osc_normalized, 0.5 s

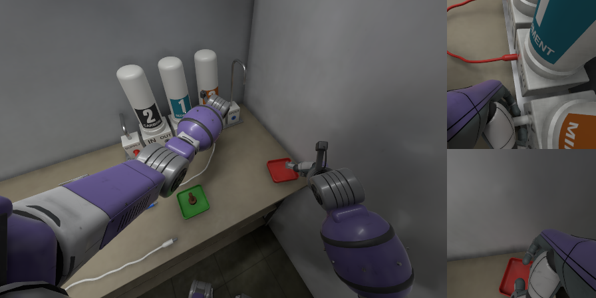R 473 -131 130, 49 56 -66, 47 -82 -34, 15, tips 17 26 106, 17 68 108, 6 43 74, -10 40 66. L 654 203 36, 73 -6 -69, 56 -53 64, 13, tips 17 -27 106, 17 -68 107, 6 -43 74, -10 -40 68. Base. Head 14 52. Camera 130 18 590, 60 15 -79, 24 -97 0

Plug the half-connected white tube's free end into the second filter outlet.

[0.000, 0.000, 0.000, 0.000, 0.000, 0.000, 0.68, 0.000, 0.000, 0.000, 0.000, 0.000, 0.000, 0.000, 0.000, 0.000, 0.000, 0.000, 0.000, -0.189, -0.089, 0.228, -0.003, -0.066, -0.100, 0.68, -0.001, 0.006, 0.001, 0.000, -0.007, 0.006, 0.000, 0.000, 0.000, 0.000, -0.001, -0.010, 0.000, 0.000, 0.000, 0.000, 0.000]
